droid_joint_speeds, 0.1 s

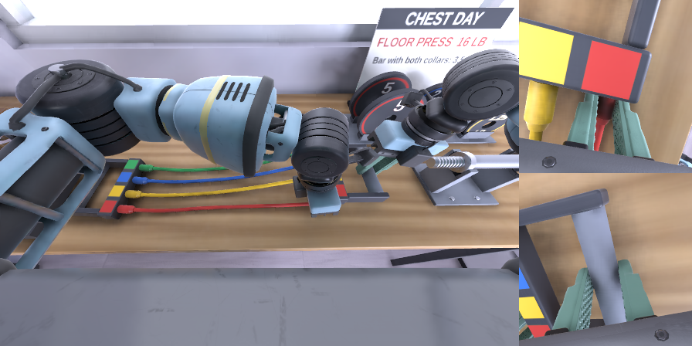R joints 135 64 -99 123 100 -79 57, 441 -255 54, 2 19 -98, 1 -98 -19, 26. L joints 124 0 -94 104 86 -72 16, 374 -135 14, 1 -26 -97, -100 -3 0, 16. Torso joints 303. Base. Head 0 57. Camera 216 0 389, 54 0 -84, 0 -100 0

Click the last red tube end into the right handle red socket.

[0.00, 0.02, 0.00, 0.00, 0.00, 0.00, -0.02, 0.99, 0.07, 0.17, 0.10, 0.15, 0.12, -0.09, -0.09, 1.00, 0.000, 0.000, 0.000, 0.00, 0.00, 0.00]
